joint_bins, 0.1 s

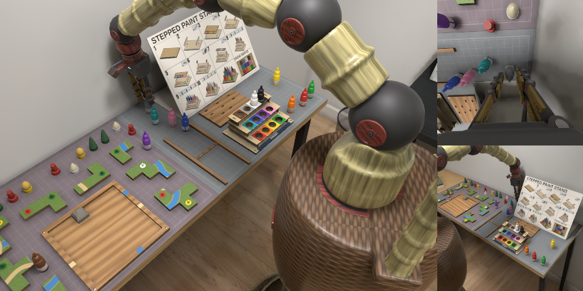R joints 29 56 23 49 -10 52 98, 684 -403 867, -7 -11 -99, 86 -51 0, 31. Torso joints 317. Base. Camera 229 581 1722, 14 -68 -72, -98 -20 0

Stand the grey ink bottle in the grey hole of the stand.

128 128 128 128 128 128 128 28 128 128 128 128
